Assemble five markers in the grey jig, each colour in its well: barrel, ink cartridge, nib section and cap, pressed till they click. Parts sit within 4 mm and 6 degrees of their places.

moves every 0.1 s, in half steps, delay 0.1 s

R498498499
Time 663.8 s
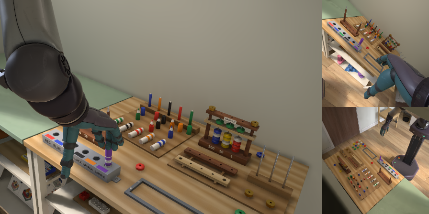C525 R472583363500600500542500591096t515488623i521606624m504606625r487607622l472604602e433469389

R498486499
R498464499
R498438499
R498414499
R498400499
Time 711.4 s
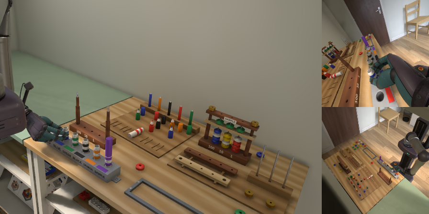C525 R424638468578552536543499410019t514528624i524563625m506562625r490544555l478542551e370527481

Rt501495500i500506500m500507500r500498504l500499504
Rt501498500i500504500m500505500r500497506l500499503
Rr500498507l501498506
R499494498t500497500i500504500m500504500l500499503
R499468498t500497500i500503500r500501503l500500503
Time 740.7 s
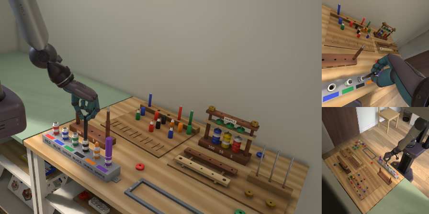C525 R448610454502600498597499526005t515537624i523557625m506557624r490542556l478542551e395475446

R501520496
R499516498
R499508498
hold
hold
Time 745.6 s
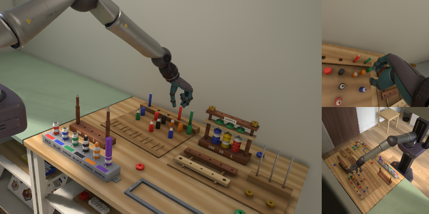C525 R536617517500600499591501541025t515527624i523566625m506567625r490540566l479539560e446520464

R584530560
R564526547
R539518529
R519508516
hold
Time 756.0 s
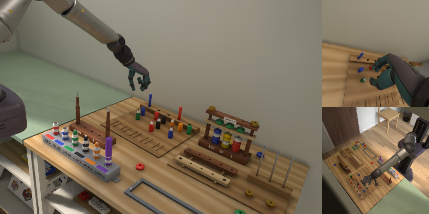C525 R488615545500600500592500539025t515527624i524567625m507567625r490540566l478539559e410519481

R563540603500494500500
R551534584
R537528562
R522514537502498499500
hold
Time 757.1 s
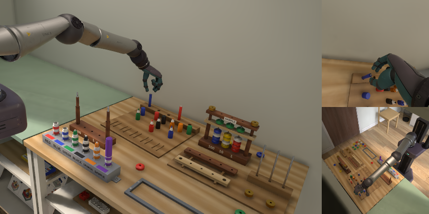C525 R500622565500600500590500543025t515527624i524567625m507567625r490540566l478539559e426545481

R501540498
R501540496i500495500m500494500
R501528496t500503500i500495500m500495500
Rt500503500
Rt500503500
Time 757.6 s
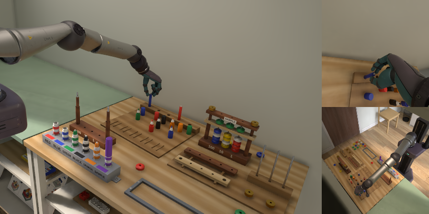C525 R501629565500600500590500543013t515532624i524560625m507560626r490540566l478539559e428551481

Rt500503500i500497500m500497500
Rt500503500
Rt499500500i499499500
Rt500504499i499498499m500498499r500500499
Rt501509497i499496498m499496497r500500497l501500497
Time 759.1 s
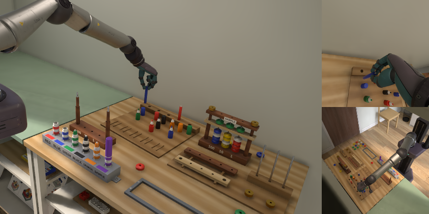C525 R492616554501600501591499541005t515536624i524556625m506556624r490541558l479540553e411522481

R409472377500506500500
R407478376498506501500r499501499l500501499
R409480375498508501500
R407484376
R407484376500508500500r500501499
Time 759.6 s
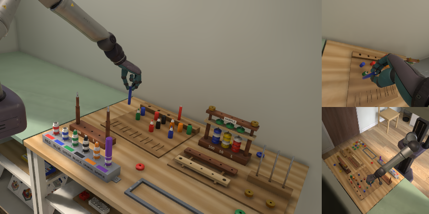C525 R473611531501600501593499537005t515536624i524556625m506555625r490542556l478542551e392503474

R407488376
R407490376500506500500
R409492375498506501500
R409494377498508499500
R407494378
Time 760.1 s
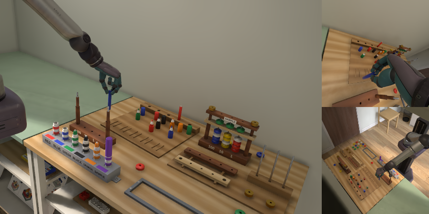C525 R455608507501600501594498533005t515536624i524556625m506555625r490543556l478542551e374493463

R407496378499506498500
R407498378500506500500
R409502377500506500500
R413504382500506500500
R419504391500506500500
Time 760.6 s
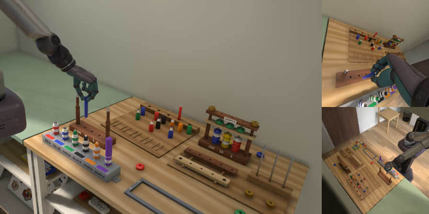C525 R436608483502600501596498529005t515536624i524556625m506555625r490543556l478542551e355490450

R435502412
R453502434498504501500t500510497
R473502462
hold
hold
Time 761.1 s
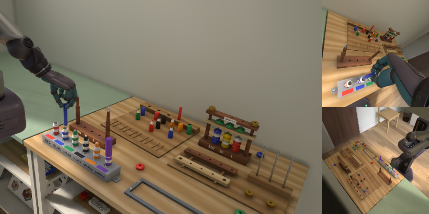C525 R425609469502600501596497526005t515536624i524556625m506556625r490543556l478542551e345490440

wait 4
R500500500
hold
hold
hold
R504502499
R508504500
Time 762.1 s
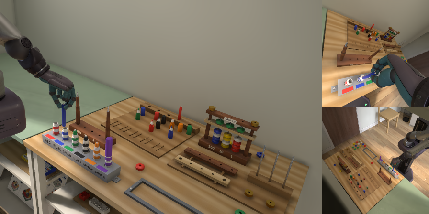C525 R424609469502600500596498526005t515536624i524556625m506556625r490543556l478542551e345490440

R508506500
R506506498
R503510497
R501514498
R501518498
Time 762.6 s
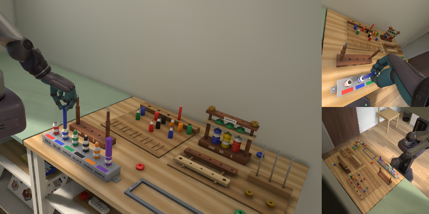C525 R425611469502600500596498526005t515536624i524556625m506556625r490543556l478542551e346491443

R501520498
hold
hold
hold
hold
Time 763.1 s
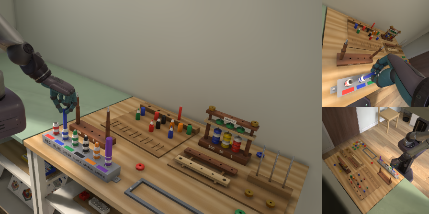C525 R425613469502600500596498526005t515536624i524556625m506556625r490543556l478542551e346493446

R501500498
hold
R499510498
R500528500501500498500
R498550499
R498568499
R498572499499500498500
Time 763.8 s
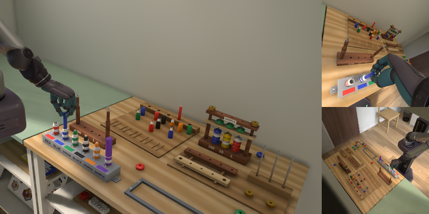C525 R425620469504600501596496526005t515536624i524556625m506556625r490543556l478542551e345499451

R499564498
R501548498t500505498i499497499m500498499
R501532498t501500500i500499500m500499500
R501518498t500498500i500502500m500502500
Rt500496500i500504500m500504500
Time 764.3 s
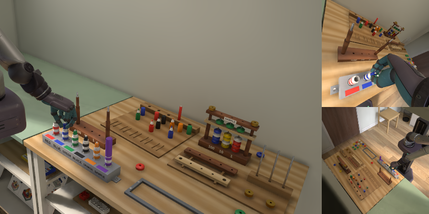C525 R425629469504600500596496526007t515535624i524557625m506556625r490543556l478542551e345508459

Ri500505500m500505500
hold
Rm500504501
Rm500504501
R504484499t500496500i500504500m500510501r500498503l500499501
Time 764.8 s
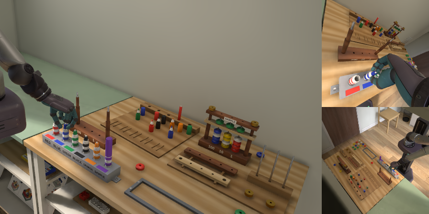C525 R425630469504600500596496526014t515532624i524562625m506560624r490543556l478542551e345508459

R507456502m500511501r500498506l501498505
R524426512i500504500m500507501r500499505l500498504
R549408528m501500500r500500503l501498504
R578410545501500502500t500499501r500500502l501499504
R603424560m500498500r500500502l501500504
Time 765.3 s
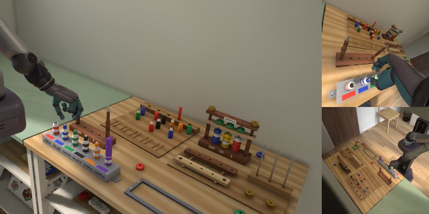C525 R431617473504600500596496526025t515528624i524567625m507568625r490541562l479539556e351496454

R617440566r500500502
R625454572r500500502
R627464574500500500500r500500502l500500501
R630474575r500500502
R632480575
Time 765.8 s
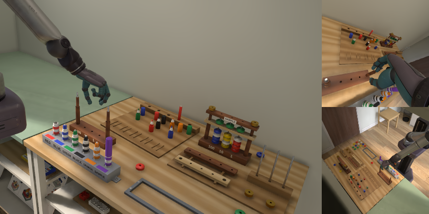C525 R455608487503600500596497526025t515527625i524567625m506567626r490541565l479539560e374489460

R632486575
R630490575501500502500
R630494575
R629500573e619530526
R629504573
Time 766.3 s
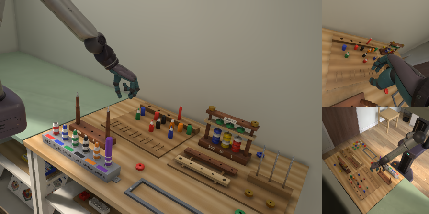C525 R481606503501600499596499526025t515527625i524567625m506567626r490541566l479539560e397493466

R629508573
R630512575
R628520576
R627526574502500501500
R625532574
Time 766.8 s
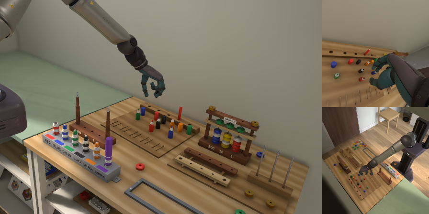C525 R506610518501600499596499526025t515527625i524567625m506567626r490541566l479539560e419505471

R625536572
R620544569
R613550567500500500500
R598550557
R576544546
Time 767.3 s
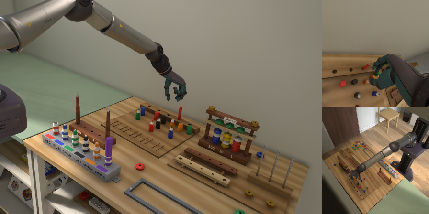C525 R530618532500600499597500526025t515527625i524567625m506567626r490541566l479539560e440530472

R549532530
R525518516
hold
R502500501502500499500
hold
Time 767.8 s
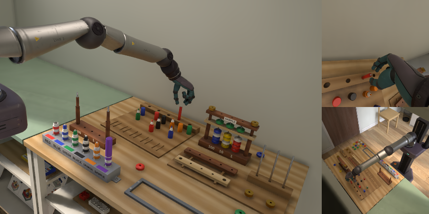C525 R537623536500600499597500526025t515527625i524567625m506567626r490541566l479539560e447544470

hold
hold
R497498497
hold
R497506497
R499518498
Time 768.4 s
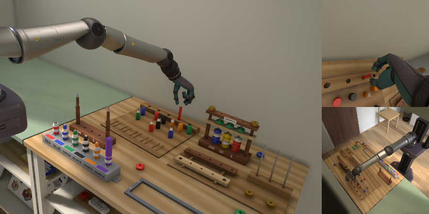C525 R537623536500600500597500526025t515527625i524567625m506567626r490541566l479539560e447544470

R499532496501498502500t500506500i500495500m500495500
R501538496
R499534496t500506500i500495500m500494500
R499520498502500499500t500504500i499495500m500494500
Rt501505499i499498500m500498499l500500499
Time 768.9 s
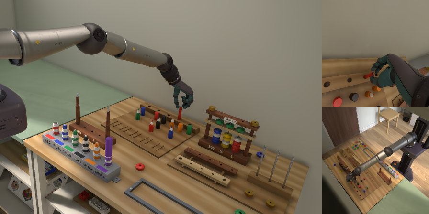C525 R537629536499600500596501527013t515533625i524562625m506562626r490541566l479539560e448549469

Rt500502500i500497500m500498500l501500500
Rt500505498i500498499m500498499
R499498496t501508498i499496499m500495499r500500498l500500498
Rt501506498i499497499m500497499r500500497l500500497
Rt501506498m500497499
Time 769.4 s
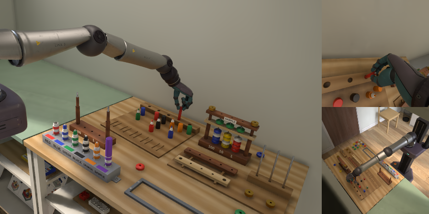C525 R537630536500600500596500527006t515537624i523559625m506558625r490541565l479539558e448549469

R497482497i500496499r500500497l501501497
R497454497t500507498m500496498r500500497
R483434492l501501498
R459428480500498500500r500500497l500500498
R433434466500496500500t501508498i499496499l500500498
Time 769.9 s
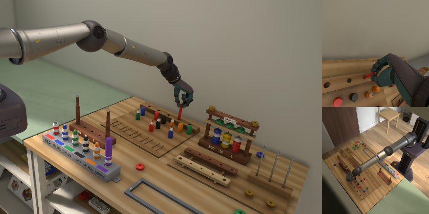C525 R536623536500600501596500526006t515537624i524558625m506558625r490541560l479540555e445539470

R409442454r500501497l500500498
R392450444500496500500l500501498
R380456439498496501500
R375462434498494501500t500509497i499495498m500496498r500501499
R373468435t501510497i499494498m500495498l500501499
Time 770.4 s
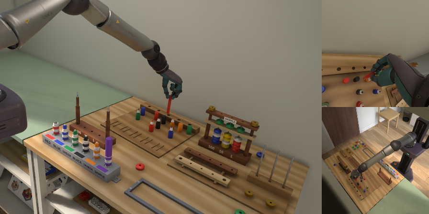C525 R517612527500600501596499529005t515538624i524558626m506558625r490541557l479541552e428512472

R370472433500494500500r499501499
R370476433i499495498r499501499
R370478433500496500500
R372482433498496501500
R373484435498494501500
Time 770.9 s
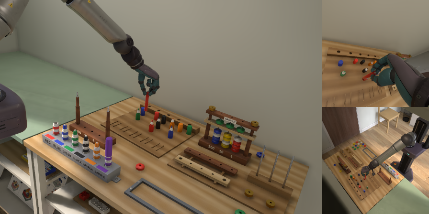C525 R492607515501600501595499533005t515538624i524558625m507557625r490543556l478542551e407495468

R373486435
R371488435500494500500
R370490433
R370494433500494500500
R372496433
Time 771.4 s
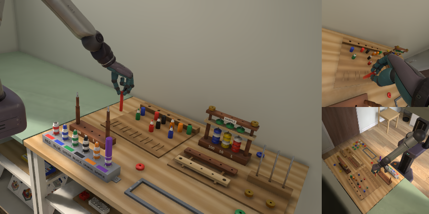C525 R466605502501600501593498536005t515538624i524558625m507557625r490543556l478542551e386487461

R373500435499494498500
R373502435
R371504435499494498500
R371508435
R373512435500494500500
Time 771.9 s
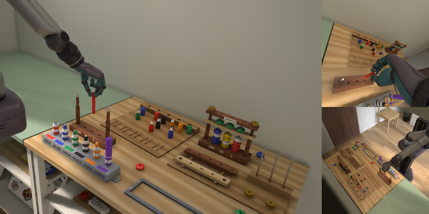C525 R440605490502600501592497539005t515538624i524558625m507557625r490543556l478542551e362486450

R378514437
R387516439500496500500
R406516449500496500500
R428514461
R456510474
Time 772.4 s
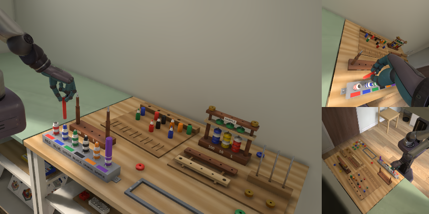C525 R417608479503600501591497542005t515538624i524558625m507557625r490543556l478542551e341490436

hold
hold
hold
hold
R500502500
R501506502
